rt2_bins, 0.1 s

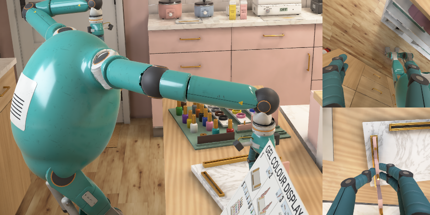R 214 -785 86, 4 7 -100, 28 96 8, 2, tips 0 -8 145, 12 11 146, -12 12 146. L 264 350 218, 0 0 -100, 0 -100 0, 126, tips 0 75 145, 12 -74 147, -12 -74 147. Base. Camera -641 -1681 750, 49 80 -34, 85 -53 -4

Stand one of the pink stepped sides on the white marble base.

0 128 128 128 128 128 128 255 128 121 131 128 134 130 128 134 130 128 128 128 128 128 128 0 128 128 128 128 128 128 128 128 128 128 128 128
